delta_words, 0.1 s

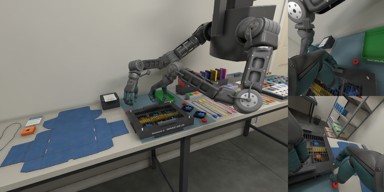R -88 398 871, 0 100 0, -38 0 -92, 38, tips 15 20 124, 21 74 125, 4 73 125, -12 74 122. L 67 396 882, 0 100 -1, 88 0 -47, 37, tips 15 -21 125, 21 -73 126, 4 -73 126, -13 -74 121. Base. Camera 1292, -2 38 92, 100 6 0

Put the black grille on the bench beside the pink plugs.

R right 23 near 7 ccw 13 close 1t500500500i500500500m500501500r500499500 L left 2 near 53 cw 11 open 1t500500500i500499500m500500500r500500500 B500500500
